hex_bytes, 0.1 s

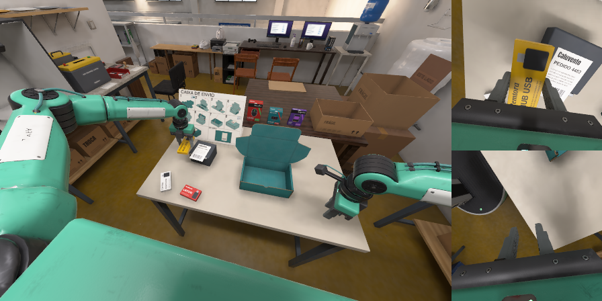R 343 501 200, -1 100 -1, 55 1 84, 30. L -211 558 576, -1 100 0, 99 1 -16, 53. Base. Camera 680, 0 73 69, 100 0 0

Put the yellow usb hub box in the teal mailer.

800800800800800800BA575E95678C8008049509A3800800800
